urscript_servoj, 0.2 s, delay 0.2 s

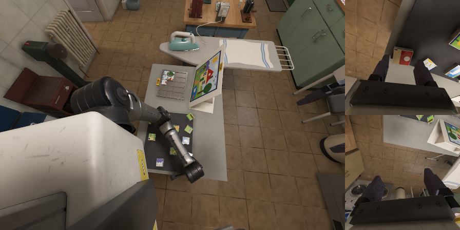R joints 118 8 -94 80 -63 95 -108, 499 43 588, 0 0 -100, 0 100 0, 94. L joints 18 13 -72 108 21 -100 69, 255 -20 52, 0 0 -100, 11 99 0, 60. Torso joints 550. Base. Head 75 69. Camera 175 54 813, 9 35 -93, 97 -26 0
servoj([2.0522, 0.1421, -1.6379, 1.3972, -1.1019, 1.6545, -1.8823]) # right
rq_move(0) # right
servoj([0.3060, 0.2325, -1.2597, 1.8836, 0.3675, -1.7467, 1.2066]) # left
rq_move(92) # left
set_torso([0.550])
set_base([0.000, 0.000, 0.0000])
set_head([1.3089, 1.1987])

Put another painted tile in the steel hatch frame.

servoj([0.2858, 0.2348, -1.2647, 1.8262, 0.3494, -1.6768, 1.1967]) # left
rq_move(91) # left
set_head([1.3089, 1.1974])
